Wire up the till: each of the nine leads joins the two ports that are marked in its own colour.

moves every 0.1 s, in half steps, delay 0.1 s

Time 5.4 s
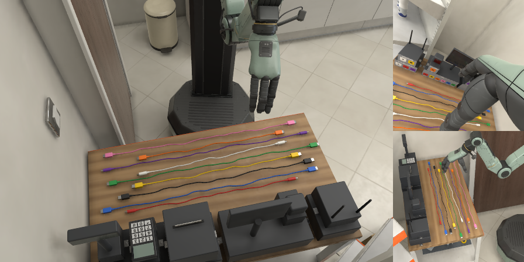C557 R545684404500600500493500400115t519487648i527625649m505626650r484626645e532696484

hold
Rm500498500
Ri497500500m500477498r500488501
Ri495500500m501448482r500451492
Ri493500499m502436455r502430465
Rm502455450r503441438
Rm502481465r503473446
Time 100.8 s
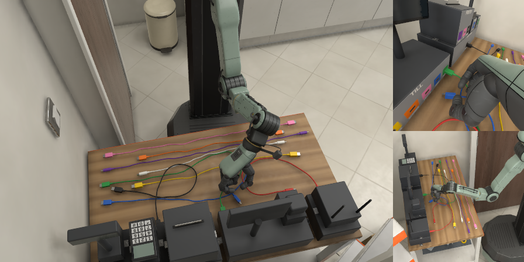C557 R529767361513592462406500467008t522537629i524576630m508552590r487548580e531757470

R480512503498468500500
R490522498498474500500
R500528496500484500500
R502520496500492500500
hold
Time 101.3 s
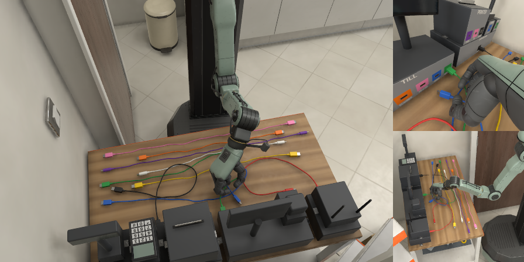C557 R525770362522592467417500444008t522537629i524576630m508552590r487548580e525761477

hold
hold
R510500498
R520500493500498500500
R526502491
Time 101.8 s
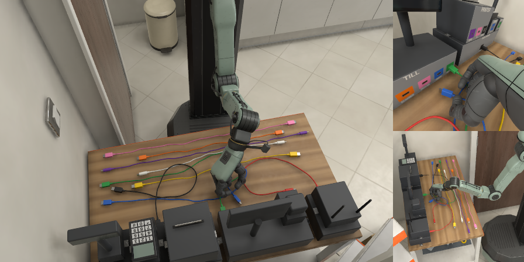C557 R527771362523591467418500443008t522537629i524576630m508552590r487548580e525761477

R528504491500498500500
R526506491
R520510493
R512512496
R504512498500498500500
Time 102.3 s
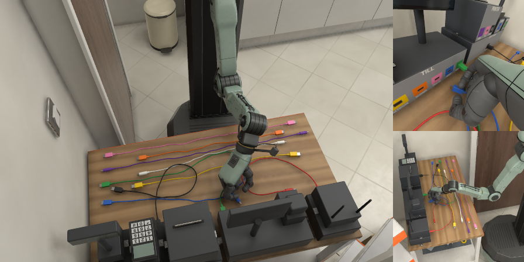C557 R533773359523592467418500442008t522537629i524576630m508552590r487548580e528760475

R500508500
R500504502
R504504504
R508504506
R510504508i499500501
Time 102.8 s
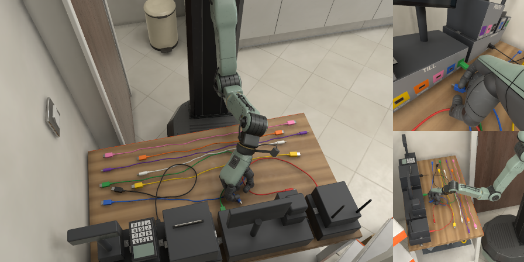C557 R534774360523591467419500441008t522537629i524576630m508552590r487548580e528760476

R512504510
R512506510i499500501
R508506508
R498496506i499501501
R486486505
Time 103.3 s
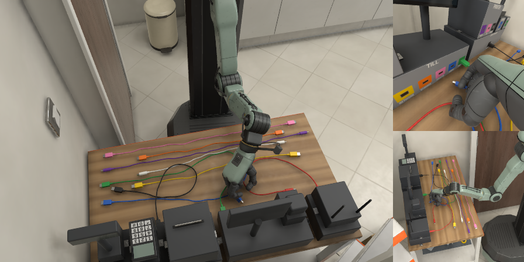C557 R537774362523592467419500441008t522537629i523576631m508552590r487548580e529761477

R474482505
R466486509i500500499
R468492509
R476498507
R488500502
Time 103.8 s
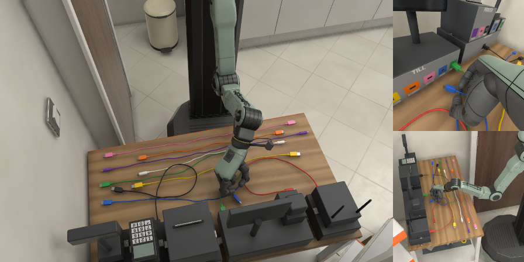C557 R529771364524591467419500441008t522537629i523576630m508552590r487548580e526761478

hold
R498500500
hold
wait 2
R503502484500506500500t500502500i500498500
R507506470500512500500t500502499i500498499m500500499r500500499
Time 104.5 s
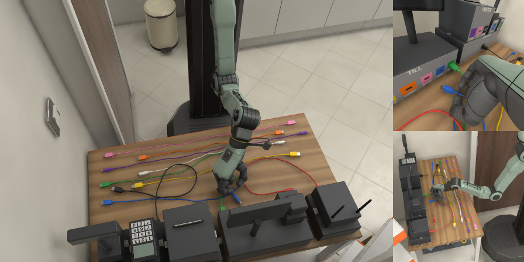C557 R528771364524592467419500441008t522537629i524576630m508552590r487548580e525762479

R507516468500514500500t500501500i500499500m499500500
R503526476500514500500i500499500m499500500
R501528486t500503499i500496499m500500498r500500498
R502524496498504500500t500499500i500499500m501500500r500500501
R500516500t500501500i500499500r500500501
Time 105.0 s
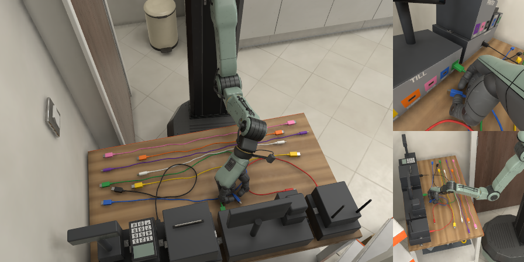C557 R529776357520592465413500450005t522539629i524574630m507552589r487548579e528759473

R500506500500500500500t500500501i500501501
hold
Ri500499500m499500501
Rt500504500i501495500
R500500500t500505500
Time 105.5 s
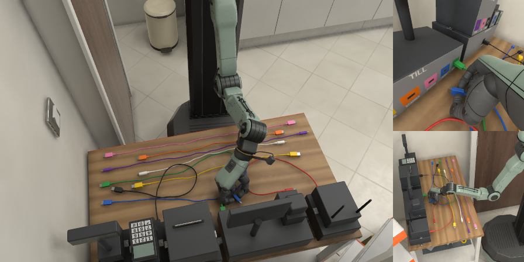C557 R529778357520591465413500451004t523539629i524573630m508552589r487548580e528759474

Ri500495500
Rt500499500i499500500
Rt500503498i500496498m500500498r500500499
Rt501507496i502492496m501499496r500500496
Rt501510495i502490495
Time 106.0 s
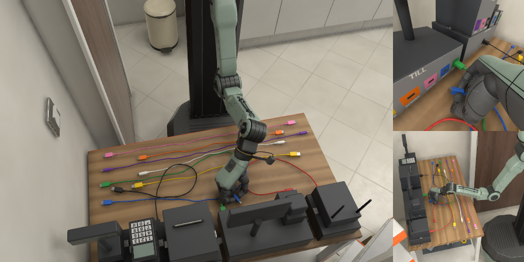C557 R529778357520591465413500451000t523542629i524569631m507552589r487548579e528759474

Rt501508496m500500496r500500496
Rt500505498i500495498m500500496r500500497
Rt500504498i500496498m500500496r500500497
Rm500500496r500501497
Ri501496498m500500496r500501497
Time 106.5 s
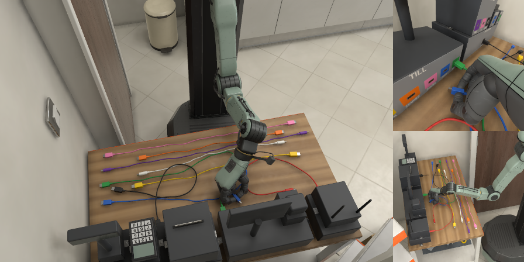C557 R529778357520591465413500451000t522543628i525568630m508552583r487548573e528759474

R500498500500500498500m500500496r500501497
R504494500504502492500
R508490500509504484500m500501498r500501497
R512490500513506475500
R514492499515508471500t501505498i501495498m500502499r500501498
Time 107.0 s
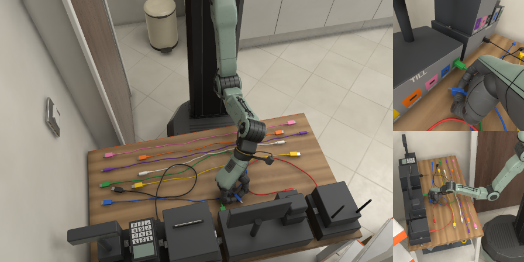C557 R530777357525591467412507453000t522543628i525568630m508552578r487550569e527758472

R514494499517508471500m500502499r500501499
R516496501515506473500t501506498i501494498
R514498501511506478500t501507497i501493497
R510500500507506484500t500505498i500495498
R506502500506502492500t500502498i500499498m500499503r500499503
